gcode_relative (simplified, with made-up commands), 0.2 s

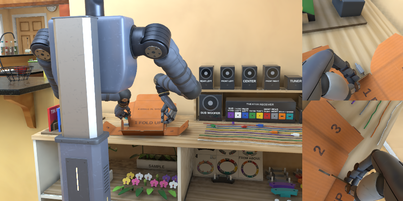R 519 -155 79, -22 37 -91, -2 -93 -37, 0, tips 14 36 124, 23 49 125, 5 52 123, -10 40 60, -21 40 54. L 638 89 82, 68 -31 -67, -19 -95 25, 0, tips 15 -39 124, 20 -53 126, 7 -54 126, -10 -40 61, -21 -40 55. Base. Camera -1089 -504 479, 95 25 -17, 25 -97 -3

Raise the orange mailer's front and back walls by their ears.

T1 G91 G1 X12.1 Y2.8 Z-9.5 A-0.2 B-6.4 C0.2 S0.0
T1 M100 (thumb) -1.5 0.7 -0.6
T2 G91 G1 X-14.0 Y-2.9 Z-0.7 A0.1 B-8.7 C-0.4 S0.0
T2 M100 (ring) 0.1 0.2 -2.4
